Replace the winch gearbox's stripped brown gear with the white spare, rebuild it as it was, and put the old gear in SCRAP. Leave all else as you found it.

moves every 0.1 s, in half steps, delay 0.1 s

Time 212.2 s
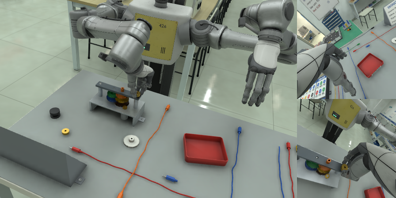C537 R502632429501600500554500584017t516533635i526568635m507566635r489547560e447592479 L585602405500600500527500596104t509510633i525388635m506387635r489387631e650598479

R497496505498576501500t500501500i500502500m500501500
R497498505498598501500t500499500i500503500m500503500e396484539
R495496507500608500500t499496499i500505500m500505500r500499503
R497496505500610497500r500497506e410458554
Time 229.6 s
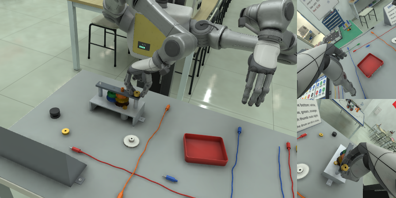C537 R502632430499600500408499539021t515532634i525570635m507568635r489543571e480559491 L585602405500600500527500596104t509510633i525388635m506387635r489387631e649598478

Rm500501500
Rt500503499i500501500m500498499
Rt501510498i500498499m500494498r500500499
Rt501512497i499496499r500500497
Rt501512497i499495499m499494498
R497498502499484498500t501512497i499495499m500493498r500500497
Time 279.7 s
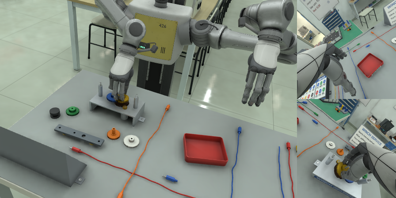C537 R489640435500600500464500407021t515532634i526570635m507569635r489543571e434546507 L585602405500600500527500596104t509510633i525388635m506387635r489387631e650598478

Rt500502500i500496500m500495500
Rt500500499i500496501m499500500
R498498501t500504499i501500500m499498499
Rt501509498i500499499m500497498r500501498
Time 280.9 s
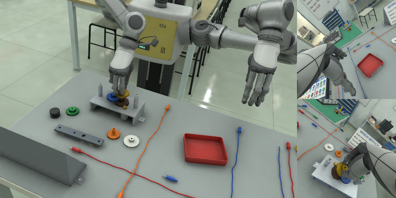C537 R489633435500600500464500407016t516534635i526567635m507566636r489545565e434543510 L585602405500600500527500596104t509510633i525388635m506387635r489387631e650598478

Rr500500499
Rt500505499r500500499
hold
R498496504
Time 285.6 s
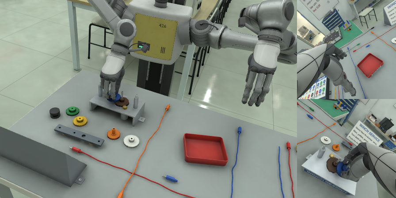C537 R481642438500600500464500407023t515531635i525570635m507570636r489543571e427547510 L585602405500600500527500596104t509510633i525388635m506387635r489387631e650598478

Rt501503500i500499500m500498500
Rt501506500i500495500m500495500
Rt501506500m500495500
Rt501506500i500495500m500495500
Rt500501500i500495500m500495500
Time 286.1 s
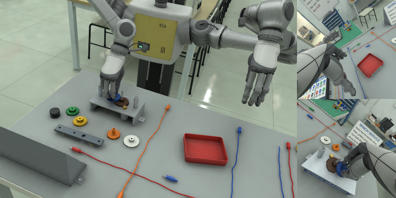C537 R481642438500600500464500407015t516535635i526566635m507566636r489543571e427547510 L585602405500600500527500596104t509510633i525388635m506387635r489387631e650598478

R498500501t501504498i500499499m500499499
Rt501509497i499498498m500498498r500501498
Ri499499499r500500497
R500498503t501508498r500500497
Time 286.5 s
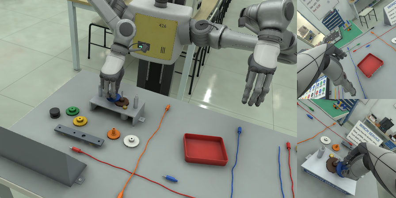C537 R481642438500600500464500407013t516535634i526565635m507565635r489543571e427547510 L585602405500600500527500596104t509510633i525388635m506387635r489387631e650598478

Rt501507498i500497499r500500497
R498494501
R498476501t500507498r500500497
R498454501
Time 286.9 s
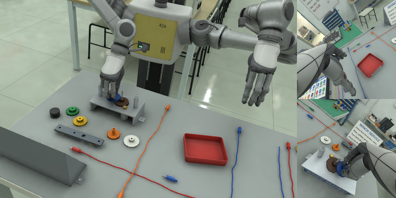C537 R481642438500600501464501407013t516536634i526565635m507565635r489544567e427547510 L585602405500600500527500596104t509510633i525388635m506387635r489387631e650598478

R500440503t500507499r500501498
R500440503e506474526
R498462501e505482516
R498484501
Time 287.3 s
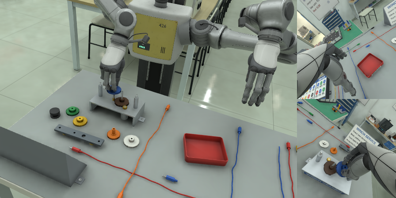C537 R481632439500600500464500407013t516536635i526565635m507565635r489544564e427542515 L585602405500600500527500596104t509510633i525388635m506387635r489387631e650598478

hold
hold
R495490494
R488482479
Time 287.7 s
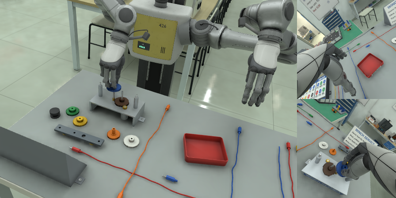C537 R481630438500600500464500407012t516536635i526565635m507565635r489545564e428541516 L585602405500600500527500596104t509510633i525388635m506387635r489387631e650598478

R476492453
R465512431
R459536420e501542453
R461550421497500500500e504548451
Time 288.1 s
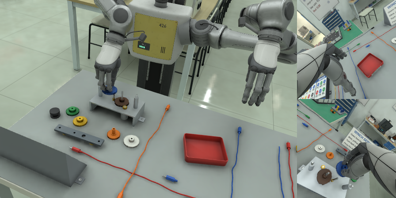C537 R478628431500600501464501407012t516536635i526565635m507565635r489545564e427544513 L585602405500600500527500596104t509510633i525388635m506387635r489387631e650598478

R469566435e503554449
R473578447
R483584465
R487584480
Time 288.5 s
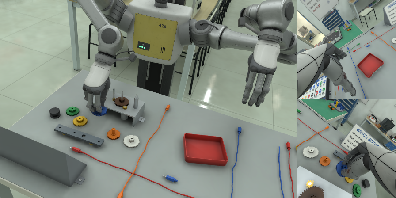C537 R470642414500600501464501407012t516537635i526565635m507565635r489545564e428554503 L585602405500600500527500596104t509510633i525388635m506387635r489387631e650598478

R494566492
R497544500e502528480
R501522504
hold
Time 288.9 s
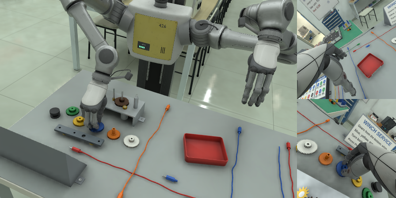C537 R468656411500600500463500407012t516537635i526565635m507565635r489545564e427563497 L585602405500600500527500596104t509510633i525388635m506387635r489387631e650598479

hold
hold
hold
Lr500502500
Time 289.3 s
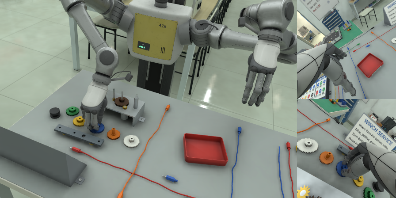C537 R469657411500600500464500407012t516537635i526566635m507565635r489545564e427564497 L585602405500600500527500596104t509510633i525388635m506387635r489387631e650598478

Lr499521500
Li501500500r499555485
Lr500562458
Lr501543444
Lr502515458
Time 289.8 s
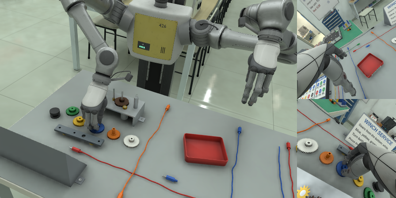C537 R469657411500600500464500407012t516537635i526566635m507565635r489545564e427564497 L585602405500600500527500596104t509510633i525388635m506387635r487429624e650598478

hold
Lr500500494
Rt500505499i499497500r500500499 L495498504t501496501i500502501m500502500r500500498
R497500502t500502500i500499500m500499500r500500499 L481500508t501493501i500506501m500505500
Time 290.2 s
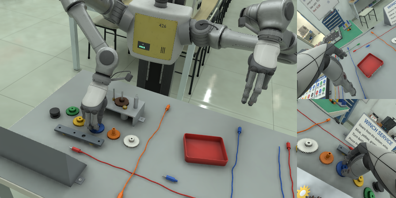C537 R469657411500600500464500407012t516537635i526566635m507565635r489545564e427564497 L585602405500600500527500596104t509510633i526388635m506387635r489457572e650598478

R497498502t500499500i500500499m500501500r500500501 L463502514500502500500t501491500i500509500m500508500
Ri500501500r500500501 L436504523t502490500i500508499m500510500
R500496503t500499500i500501500m500501500 L414508530500502500500t502490500m500511500
R500482503t500499500i500501500m500501500 L401510536500504500500t502490500i500505499m500511500
